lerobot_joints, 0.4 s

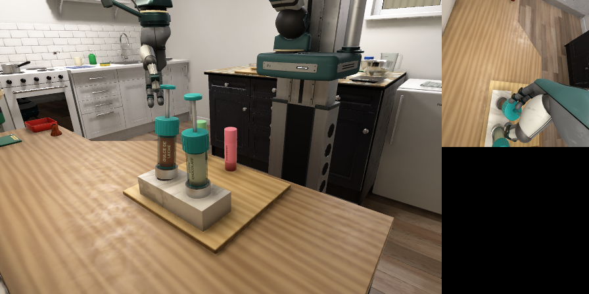R joints -2 43 78 59 125, 673 38 260, 33 50 -80, -44 -67 -60, 39, tips 12 21 121, 27 77 129, 6 75 126. Torso joints 739. Base. Camera 976 530 365, -66 -65 -38, -70 72 -2
{"j1.pos": -1.8, "j2.pos": 43.2, "j3.pos": 77.6, "j4.pos": 59.4, "j5.pos": 125.0, "grip.pos": 41, "thumb_x.pos": 11.8, "thumb_y.pos": 21.4, "thumb_z.pos": 121.0, "index_x.pos": 27.3, "index_y.pos": 76.7, "index_z.pos": 129.0, "middle_x.pos": 5.6, "middle_y.pos": 74.7, "middle_z.pos": 126.3, "t1.pos": 739.2, "forward.pos": 0.0, "left.pos": 0.0, "turn_left.pos": 0.0}

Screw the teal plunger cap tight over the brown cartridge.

{"j1.pos": -1.8, "j2.pos": 43.3, "j3.pos": 77.4, "j4.pos": 59.5, "j5.pos": 125.0, "grip.pos": 63, "thumb_x.pos": 13.7, "thumb_y.pos": 9.3, "thumb_z.pos": 122.5, "index_x.pos": 24.8, "index_y.pos": 83.8, "index_z.pos": 126.3, "middle_x.pos": 5.7, "middle_y.pos": 84.7, "middle_z.pos": 126.3, "t1.pos": 739.2, "forward.pos": 0.1, "left.pos": 0.0, "turn_left.pos": 0.0}
